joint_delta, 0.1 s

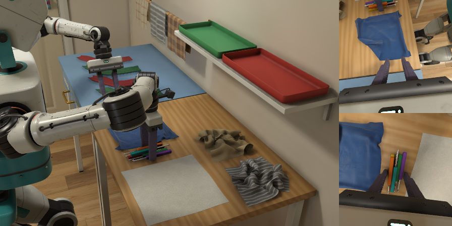R joints 113 33 -113 103 -73 76 62, 447 -138 796, 0 0 -100, 3 -100 0, 56. L joints 111 61 -104 115 -62 70 -40, 407 163 850, 0 -44 -90, -100 0 0, 40. Torso joints 198. Base. Camera 96 -1138 1554, 34 80 -50, 92 -39 0

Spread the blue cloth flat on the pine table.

R502500502500502503499500 B500500500
